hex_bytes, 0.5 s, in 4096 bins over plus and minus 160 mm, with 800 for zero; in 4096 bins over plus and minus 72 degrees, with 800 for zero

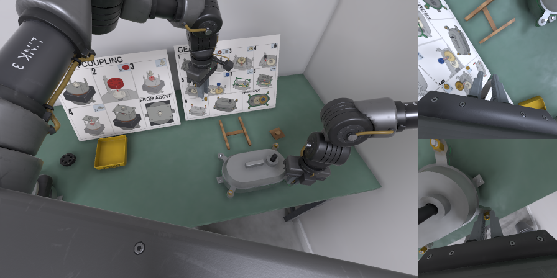R 276 602 228, -1 100 0, 99 1 -13, 12. L -20 494 521, 0 100 0, -54 0 -84, 20. Base. Head 11 57. Camera 677, 0 84 54, 100 0 0

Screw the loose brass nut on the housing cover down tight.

8008068017F4803AEAFF3800800800800800800D22800800800800800
